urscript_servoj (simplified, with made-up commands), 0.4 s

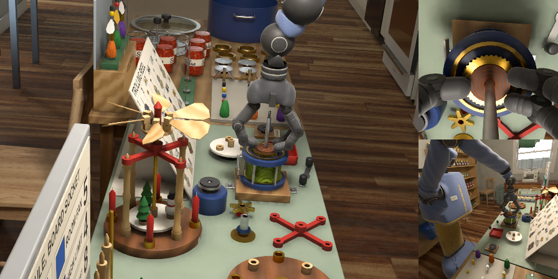R joints 128 10 -118 109 -59 28 2, 661 87 113, 1 0 -100, -99 -11 -1, 35, tips 0 -30 159, 15 28 160, -15 28 161. Torso joints 504. Base. Camera 643 1600 807, 9 -91 -41, -99 -13 7
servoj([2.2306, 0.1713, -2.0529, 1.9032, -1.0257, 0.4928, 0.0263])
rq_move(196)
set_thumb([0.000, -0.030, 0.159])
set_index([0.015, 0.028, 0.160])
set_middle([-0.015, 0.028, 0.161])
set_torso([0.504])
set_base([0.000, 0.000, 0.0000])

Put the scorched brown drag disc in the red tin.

servoj([2.2340, 0.1715, -2.0507, 1.9008, -1.0284, 0.4982, 0.0246])
rq_move(221)
set_thumb([0.000, -0.018, 0.153])
set_index([0.015, 0.018, 0.156])
set_middle([-0.015, 0.017, 0.156])
set_base([0.000, 0.000, -0.0001])
